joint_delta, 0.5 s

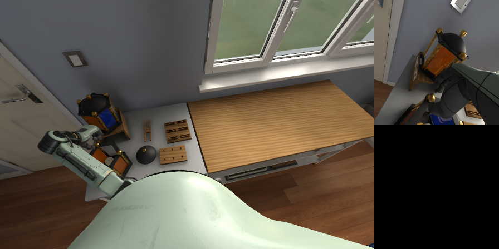R joints -49 29 85 -33 -94 56, 572 404 944, 0 0 -100, 96 -27 0, 36, tips 19 29 149, 31 84 150, 8 84 150, -13 49 80. Torso joints 698. Base. Camera 101 -12 1667, 56 -10 -82, -18 -98 0

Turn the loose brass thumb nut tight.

R543398682585521296501t500500500i500500500m500500500r500500500 B500500500
